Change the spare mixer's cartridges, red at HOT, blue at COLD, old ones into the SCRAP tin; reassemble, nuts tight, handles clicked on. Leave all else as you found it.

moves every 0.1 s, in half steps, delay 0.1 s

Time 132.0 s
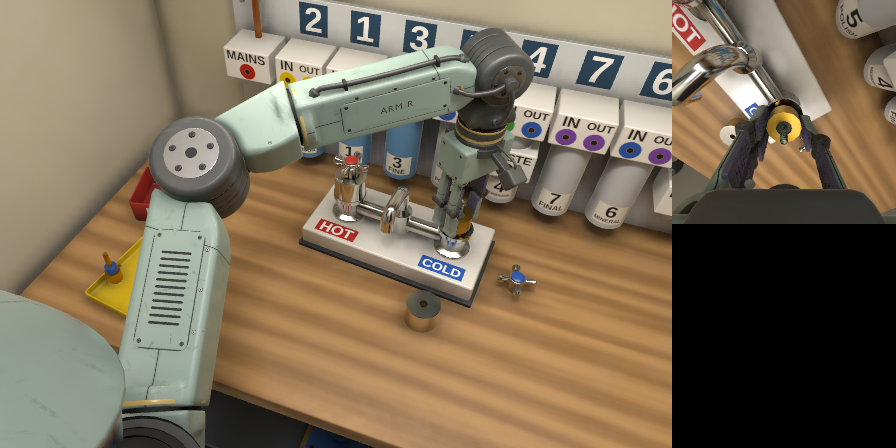C546 R549643392500600500581500559039e465598365

R499500502500388500500
R499500502500428500500
R499500502500470500500
hold
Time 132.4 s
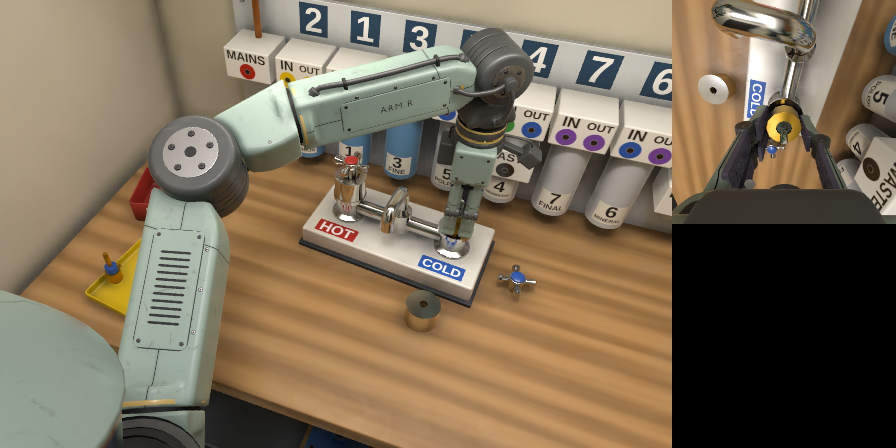C546 R549643392500600500522500597039e465598364

hold
R499500502500510500515e501494498
R499500502500526500500
R499500502500564500500
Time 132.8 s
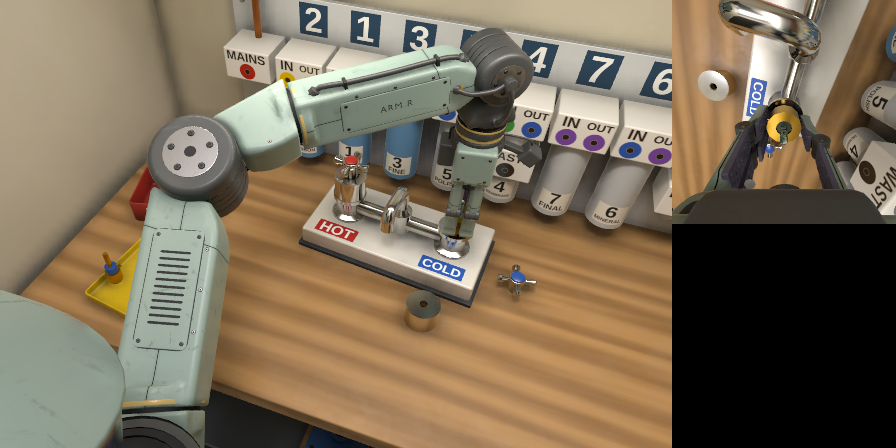C546 R549643392500600500522500598039e465597364

R500500500500602500500e503520508
R501500498500620500500
R501500498500624500500e504522509
R500502500500626500500
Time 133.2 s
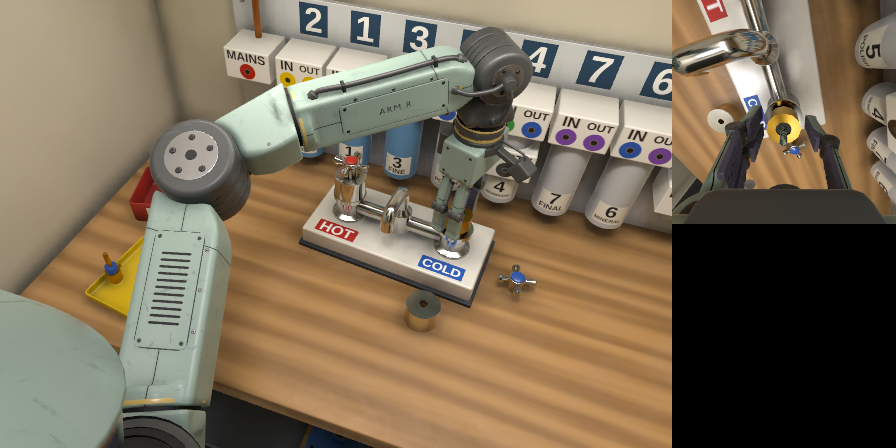C546 R549643393500600500574500567054e465601365

R500500500500624500500e504520509
R500500500500624500500
R500500500502624501500e504516506
R500502500500622500500
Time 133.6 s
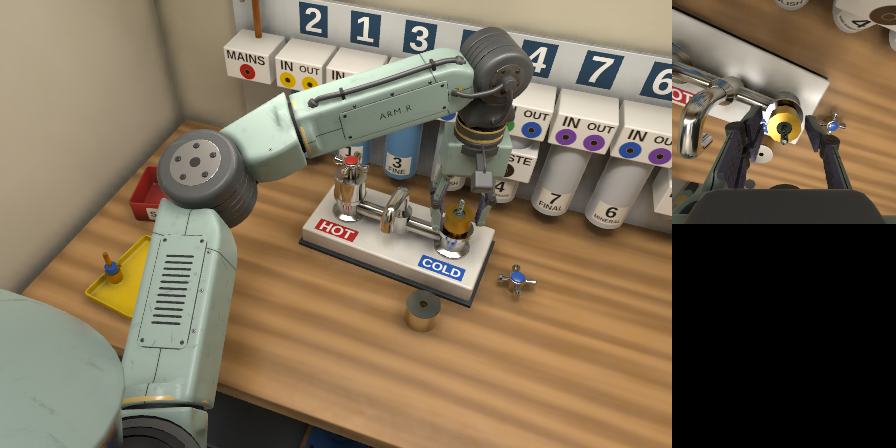C546 R549643393500600500598500482054e466605367

R501500498500624500500e504516505
R500500500500626500500
R500498500500624500500e502504501
R500500500500626500500e499488497
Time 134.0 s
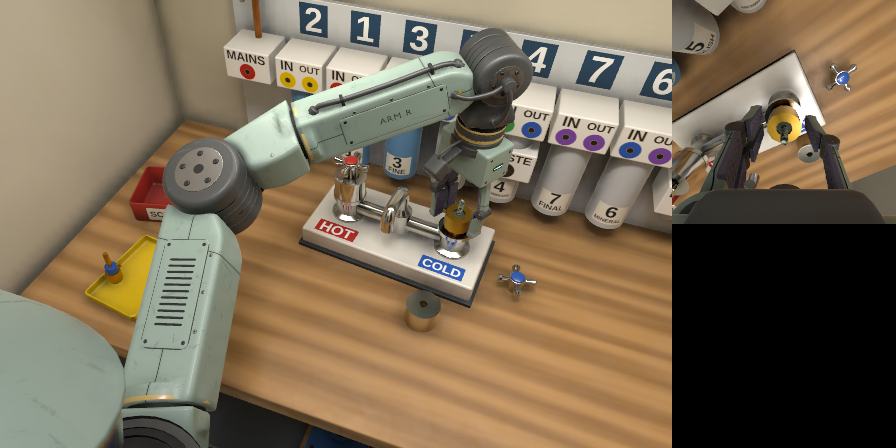C546 R549643392500600500549500413054e466609369

R500500500502624501500
R501500498500622500500e499510502
R501500498500626500500e500498500
R500500500500624500500e497488496
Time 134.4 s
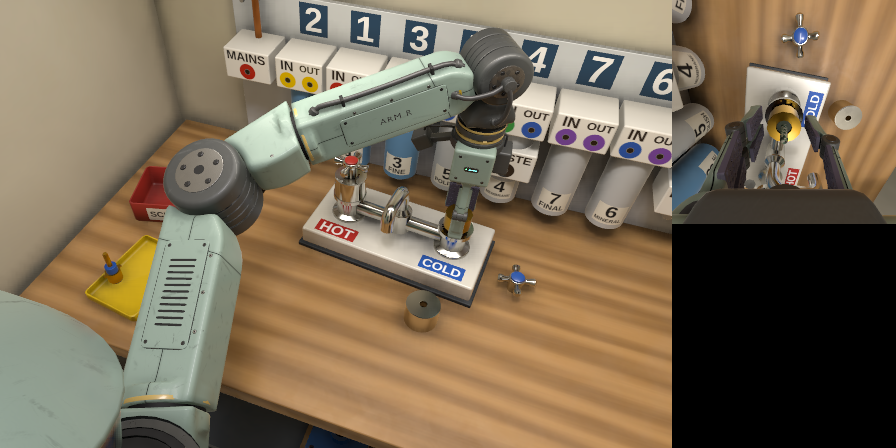C546 R549643392500600500462500408054e466609369

R500500500500624500500
R499500502500626500500e503510504
R500502500500626500500e498498499
R500500500500622500500e497488496
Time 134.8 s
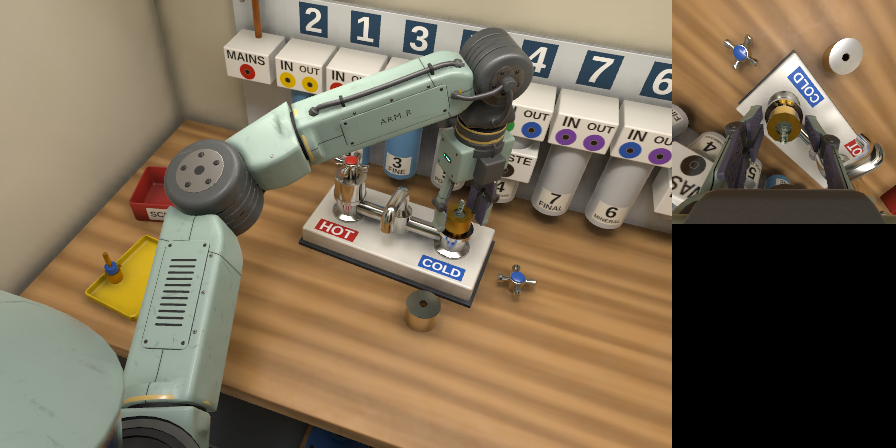C546 R549643392500600500404500473054e466609369

R500500500500624500500
R500500500500626500500e501510503
R501502498500618500460
R500498500500582500460
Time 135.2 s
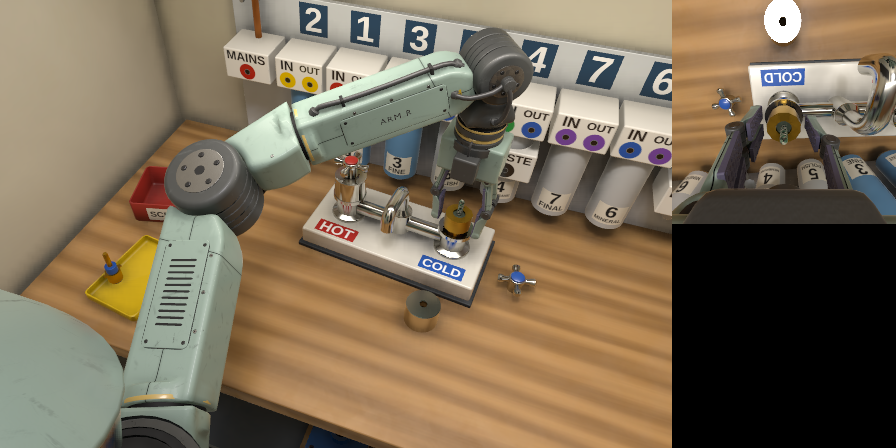C546 R549643392500600500418500557054e466610369

R500498500500534500460
R500500500500466500460e495492497
R501502498500412500460
R501502498500386500500e494482495
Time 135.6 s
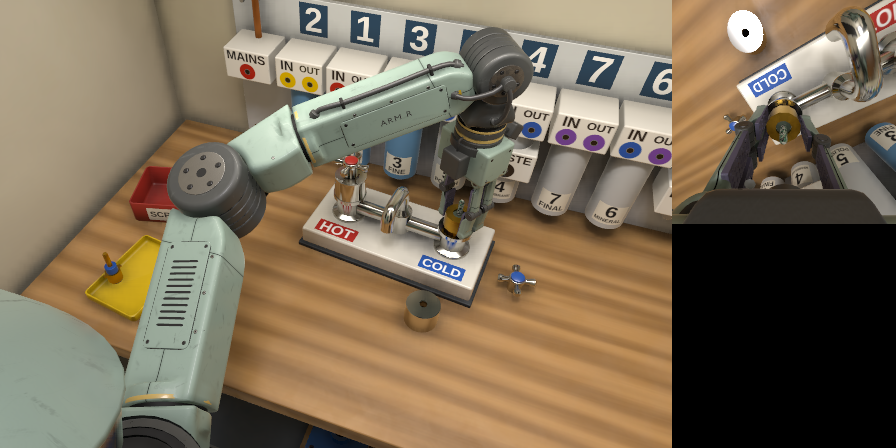C546 R549643392500600500436500576039e467610369

R500502500500378500500
R500502500500378500500e496482494
R500502500500382500500
R500502500500380500500e496480494
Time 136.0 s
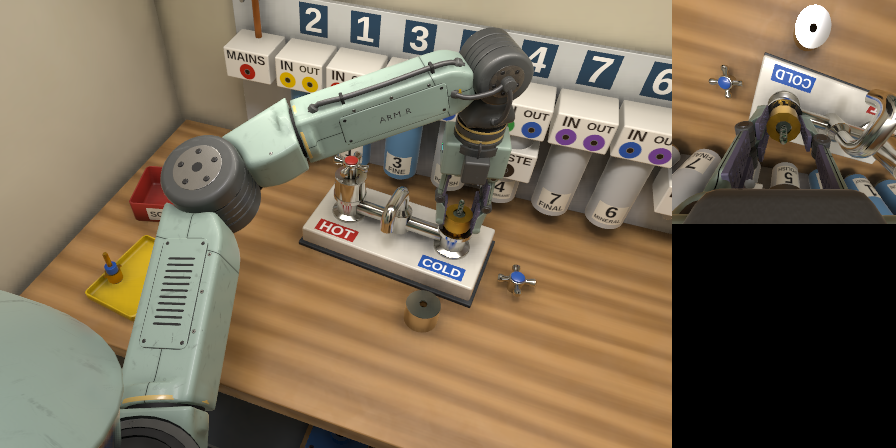C546 R549643392500600500400500503039e466607368

R500502500500380500500
R500502500500380500500e496476491
R500502500500380500500
R500502500500380500500e498476490
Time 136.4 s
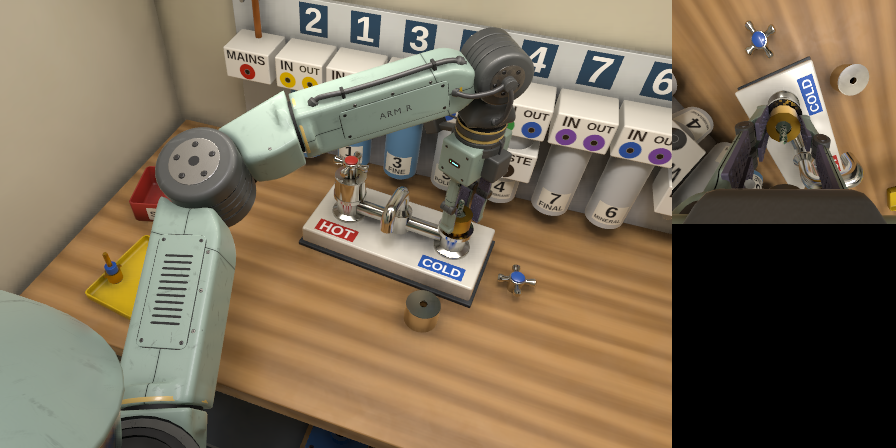C546 R549643392500600500432500427039e465603366

R500502500500378500500
R500502500500380500500
R500502500500378500500
R500502500500382500500
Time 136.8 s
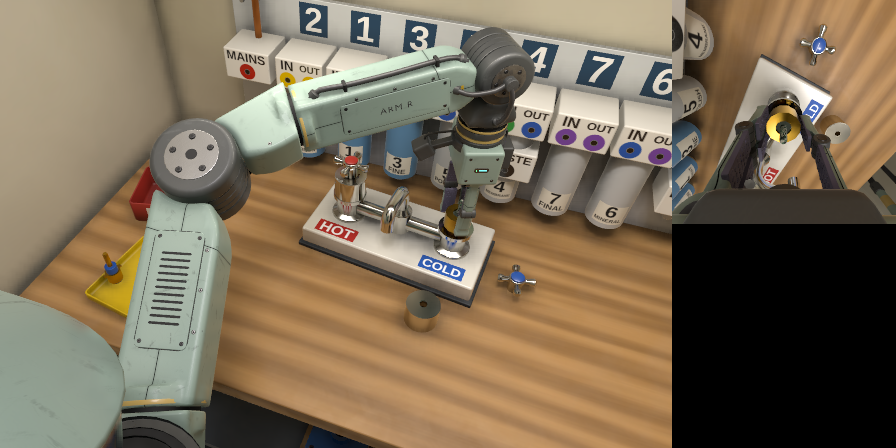C546 R549643392500600500512500401039e465599365

R498502499500380500500e499502502
R498502499500380500500
R498502499500380500500
R498502499500382500500e500508504
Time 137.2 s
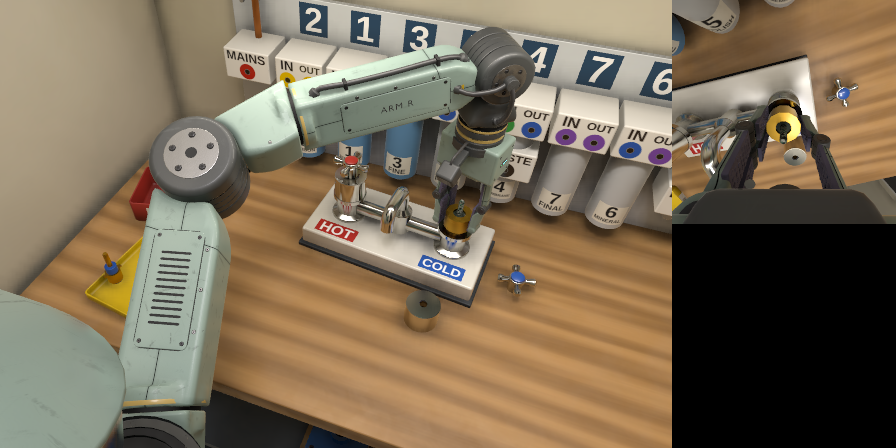C546 R549643392500600500583500445039e465598364

R498502499500380500500
R498502499500380500500
R498502499500386500500e499504502
R498502499500428500500
